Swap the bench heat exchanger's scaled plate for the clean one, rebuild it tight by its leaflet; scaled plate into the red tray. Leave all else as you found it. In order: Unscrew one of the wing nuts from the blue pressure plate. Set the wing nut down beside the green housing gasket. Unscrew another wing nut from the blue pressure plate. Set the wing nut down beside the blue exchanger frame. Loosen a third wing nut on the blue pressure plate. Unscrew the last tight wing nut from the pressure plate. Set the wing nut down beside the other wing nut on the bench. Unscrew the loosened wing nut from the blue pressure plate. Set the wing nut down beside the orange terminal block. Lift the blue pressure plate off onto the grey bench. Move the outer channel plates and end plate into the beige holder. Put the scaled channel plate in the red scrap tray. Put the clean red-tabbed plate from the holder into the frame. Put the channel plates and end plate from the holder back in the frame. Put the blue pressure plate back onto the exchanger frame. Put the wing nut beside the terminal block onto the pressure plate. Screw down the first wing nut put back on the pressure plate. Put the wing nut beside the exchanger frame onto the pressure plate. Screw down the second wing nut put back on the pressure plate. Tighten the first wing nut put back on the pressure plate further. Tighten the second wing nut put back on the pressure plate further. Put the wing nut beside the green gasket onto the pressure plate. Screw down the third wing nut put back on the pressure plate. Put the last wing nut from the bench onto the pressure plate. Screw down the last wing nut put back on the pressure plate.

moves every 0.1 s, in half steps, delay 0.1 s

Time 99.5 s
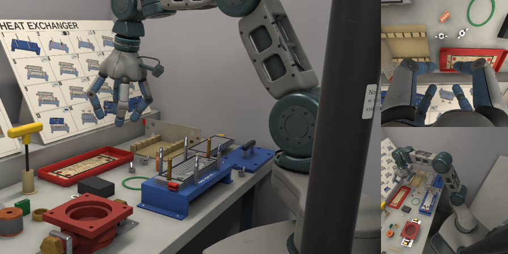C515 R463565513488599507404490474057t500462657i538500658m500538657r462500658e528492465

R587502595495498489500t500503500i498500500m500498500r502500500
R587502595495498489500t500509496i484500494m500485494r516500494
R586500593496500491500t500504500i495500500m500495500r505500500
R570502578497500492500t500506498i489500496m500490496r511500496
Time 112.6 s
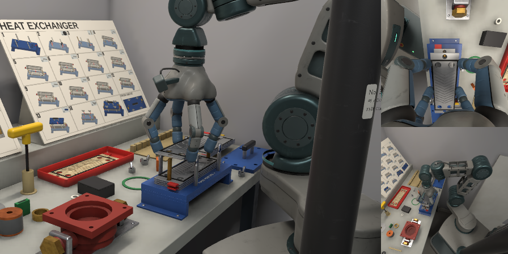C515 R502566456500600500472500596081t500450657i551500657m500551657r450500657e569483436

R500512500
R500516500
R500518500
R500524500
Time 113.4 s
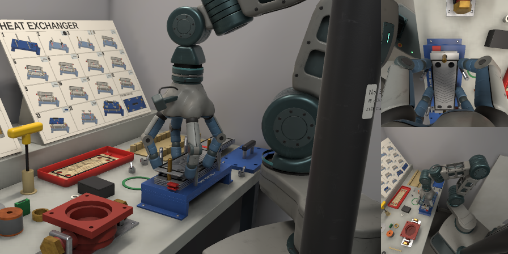C515 R502574456500600500472500596081t500450657i551500657m500551657r450500657e566482436

R501514502t500508499i485500497m501486497r514500497e497496512
Rt500503499i495500499m500495499r505500499e499498506
Rt500499500i501500500m500501500r499500500
Rt500497500i503500500m500503500r497500500
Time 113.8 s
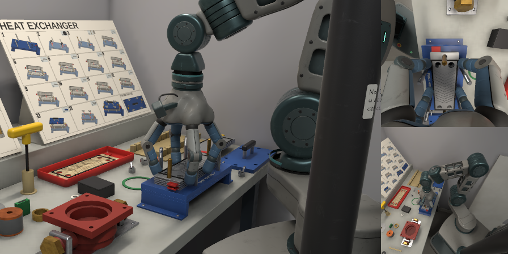C515 R502577456500600500472500596083t500449657i551500657m500551657r449500657e565481439

Rt500495500i505500500m500505500r495500500
Rt500492500i508500500m500508500r492500500
Rt500492500i507500500m500507500r492500500
Rt500496500i503500500m500504500r496500500
Rt500500501m500501500
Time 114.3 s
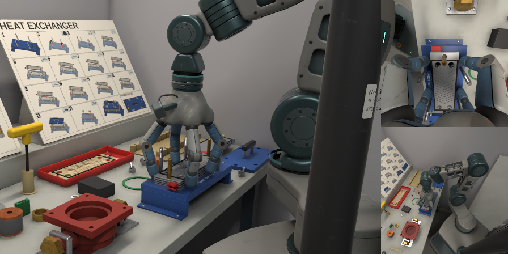C515 R502577456500600500472500596098t500441657i559500657m500558657r442500657e565481439

hold
hold
R500474500r501500500
R500446500
R500428500
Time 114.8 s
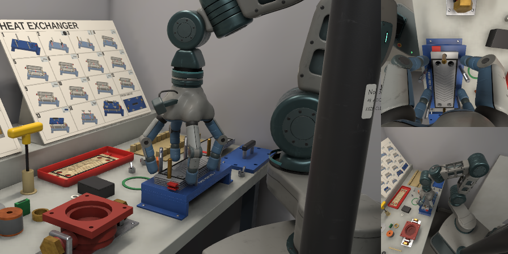C515 R502573456500600500472500596099t500441658i559500657m500560657r441500657e566481439

R502428506500496500500
R513446545500474500500
R527468587499450498500
R535486616500438497500
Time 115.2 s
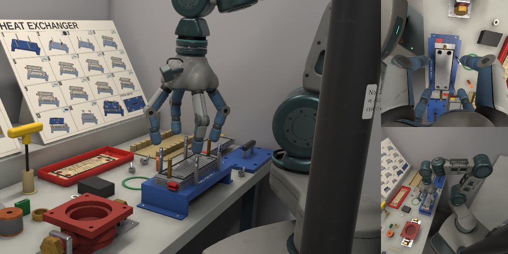C515 R504561462499600500460499592099t500441658i559500657m500560657r441500657e571482437

R538496623502436499500
R540500625502434499500
R538502626502434499500
R538502626503434500500
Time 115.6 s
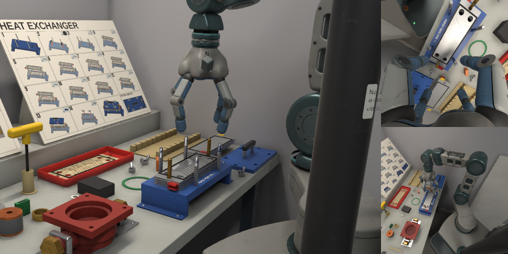C515 R511559488500600499423501564099t500441658i559500657m500560657r441500657e566480442

R538502626503434500500
R538500626503434500500
R537504624503434500500
R536524617502434499500
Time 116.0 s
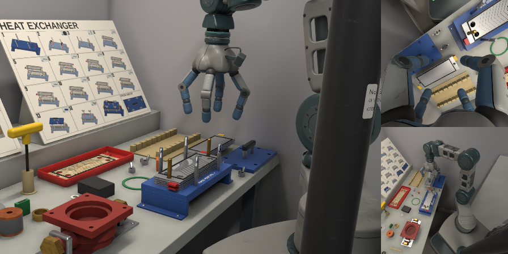C515 R519559514500600499402500521099t500441658i559500657m500560657r441500657e561482455

R531546604502436499500
R518562569503446500500
R506562532503460500500
R502540509503478500500
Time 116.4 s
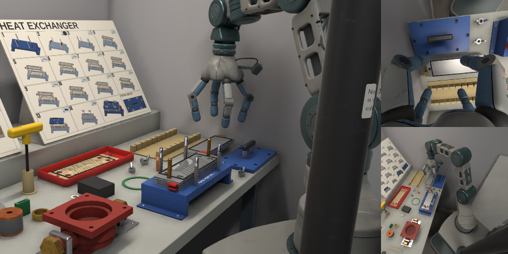C515 R524569532500600499402500479099t500441658i559500657m500560657r441500657e557488470

R498516501503492500500
hold
hold
R499532498
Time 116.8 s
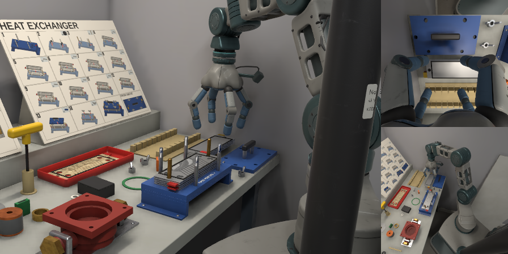C515 R524573533500600500404500472099t500441658i559500657m500560657r441500657e557489471

R500562500
R500568500e497518517
R500554500e499516516
R500530500
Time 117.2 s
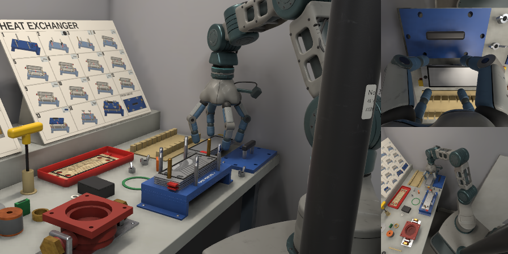C515 R524584532500600500404500472099t500441658i559500657m500560657r441500657e556491473

R500510500
hold
hold
R500500500
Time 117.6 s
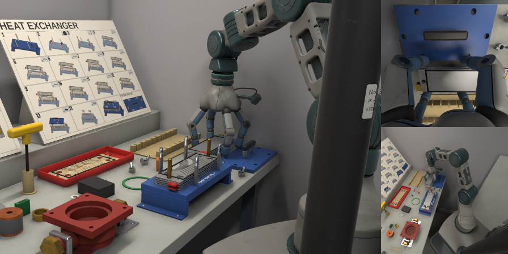C515 R524586532500600500404500472099t500441658i559500657m500560657r441500657e556493475

hold
Rt500505500i490500500m500489500r505500500
hold
Rt500505500i495500500m500495500r505500500
Rt500505500i496500500m500501500r505500500
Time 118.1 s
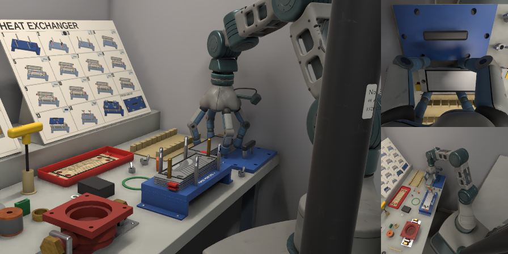C515 R524586532500600500404500472088t500445658i553500657m500553657r445500657e556493475

Rt500505500i501500500r505500500
Rr500500501
Rt500509498i485500498m500484498r514500498
Rt500518496i470500493m500468493r529500493
Rt500524493i462500488m500460488r539500488
Rt500519495i470500491m500469491r531500491
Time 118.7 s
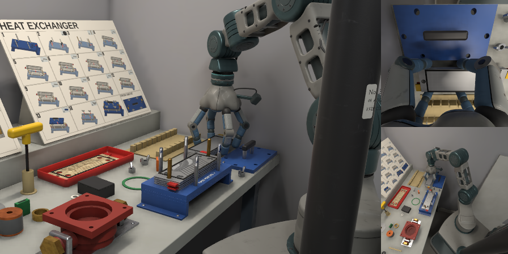C515 R524586533500600500404500472081t500451657i549500657m500551657r449500657e556493475

R500496500t500512497i480500495m500479495r520500495
R500494500t500506499i488500498m500487498r512500498
R500482500t500506499i489500498m500488498r511501498
R500464500t500507499i488500497m500487497r513501497
R500464500t500509499i484500497m500483497r516501497
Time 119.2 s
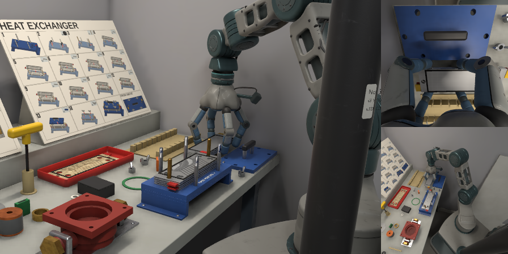C515 R524585533500600500404500472082t500450657i550500658m500551658r449500657e557492474

R499478498t500510498i483500496m500481496r518501496
Rt500511498i482500496r518501496
Rr518501496
Rt500510498
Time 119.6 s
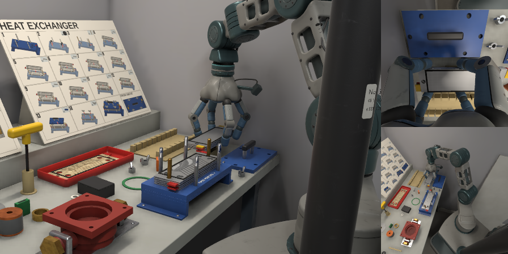C515 R524580532500600500404500472082t500450657i550500657m500551658r449500657e557491473

R500490500498500501500i483500496m499482496r517501496
R500480500495500504500
R499460498494500505500
R500438493
R495426476
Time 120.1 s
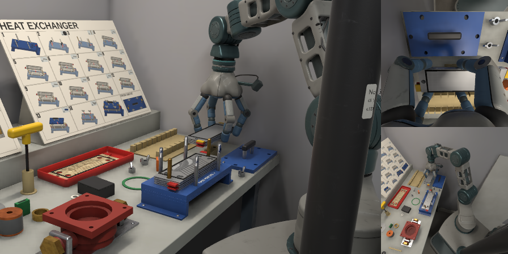C515 R524577532498600498404498473082t500450657i550500657m500551658r449500657e558491473

R489430451
R483448426
R478472409
R476490403t500509499i483501496m499482496r517501497
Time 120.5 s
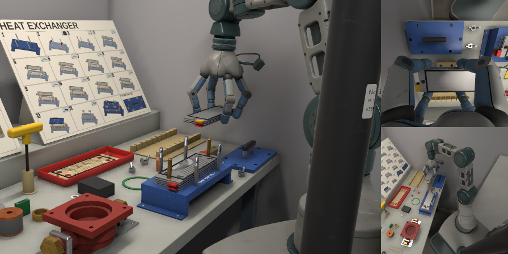C515 R522563523498600498404497472082t500450657i550500657m500551657r449500657e560486464

R476498403
R475500402497500500500
R477500401
R477500401
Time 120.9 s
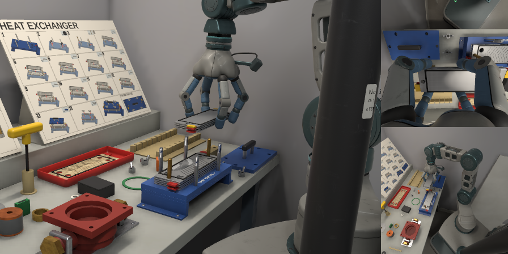C515 R517562503498600498404498473082t500450657i550500657m500551657r449500657e565481451

R477498401i484501496m499483496r517501497
R477500405i484501496m499483496r516501497
R478504412i484501496m499483496r516501497
R482510429i484501496m499483496r516501497
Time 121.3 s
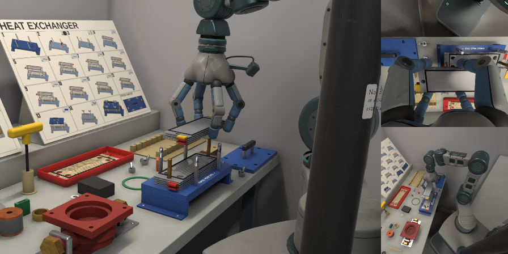C515 R513562482498600498404498473082t500450657i550500657m500551657r449500657e570480442

R486516451i484501496m499483496r517501497
R491514472i484501496m499483496r517501497
R496508488i483501496m498482496r517501497
Ri483501496m498482496r517501497
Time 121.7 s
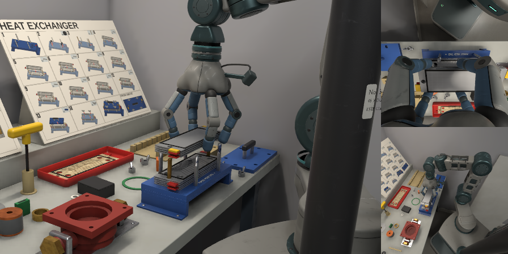C515 R510565471499600498404498473082t500450657i550500657m500551657r449500657e572480440

Ri483501496m498482496r517501497
Ri483501496m498482496r517501497
Ri483501497m498482496r517501497
Ri483501497m498482496r517501497
R504500505i483501497m498482496r517502497
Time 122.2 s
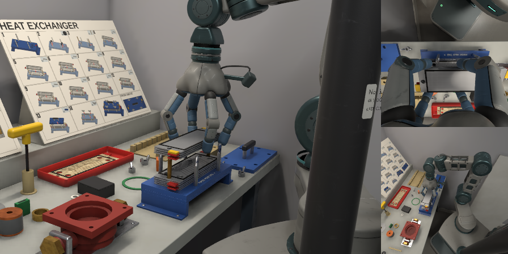C515 R510565471498600497404498473082t500450657i550500657m500551657r449500657e572480440

R506502508i483501496m498482496r517502497
R506506508i483501496m498483496r517502497
R502508503i484501496m498483496r517502497
R500506500i484501496m498483496r516502497
